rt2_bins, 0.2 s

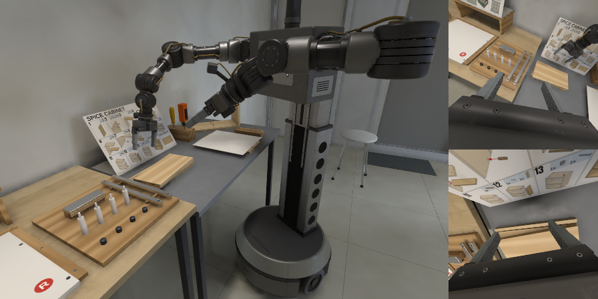R 644 -302 853, 21 10 -97, -85 -46 -24, 100. L 580 160 1082, 58 -58 -58, -71 -71 0, 80. Base. Camera 861 779 1279, -47 -78 -40, -85 53 -3

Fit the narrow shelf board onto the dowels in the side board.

0 131 135 96 116 153 129 23 128 128 128 128 128 128 70 128 128 128
